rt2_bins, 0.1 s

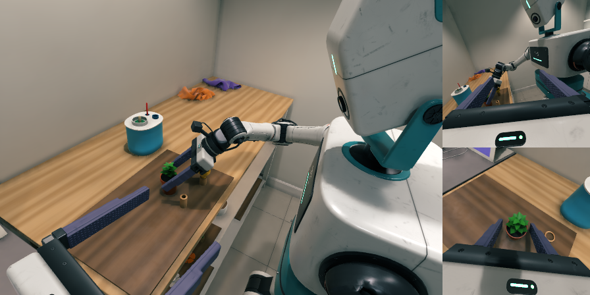R 523 -72 66, 61 34 -72, 49 -87 0, 76. L 312 212 302, -19 -98 -7, -98 20 -5, 128. Base. Camera 189 394 590, 29 -77 -57, -90 -42 12

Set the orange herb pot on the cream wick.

0 129 129 125 128 128 128 104 128 128 128 128 128 128 0 128 128 128
